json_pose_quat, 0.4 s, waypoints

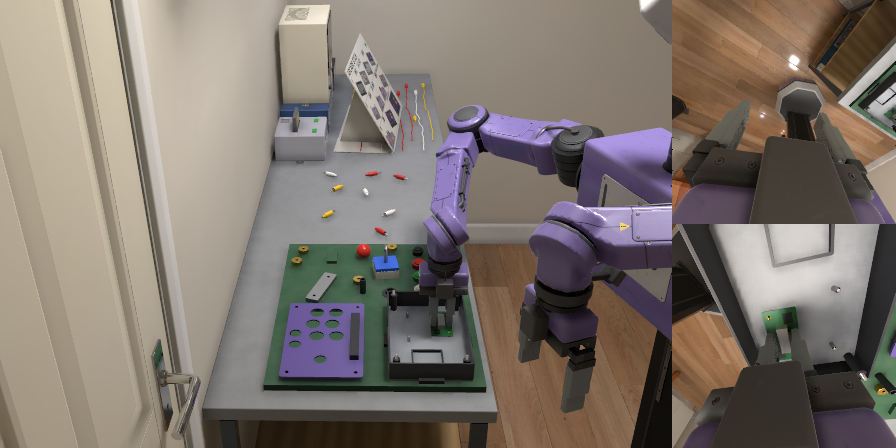R 350 -253 38, 0 0 -100, 93 -36 0, 22. L 439 242 307, 0 0 -100, 0 -100 0, 94. Base. Camera 939 897 982, -27 -83 -49, -95 32 -2
{"right": {"position": [0.350, -0.253, 0.038], "rotation": [0.001, 0.824, 0.567, -0.001], "gripper": 0.022}, "left": {"position": [0.439, 0.242, 0.307], "rotation": [0.000, -1.000, 0.000, 0.000], "gripper": 0.094}, "base": [0.000, 0.000, 0.000]}

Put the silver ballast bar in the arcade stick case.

{"right": {"position": [0.350, -0.253, 0.045], "gripper": 0.042}}
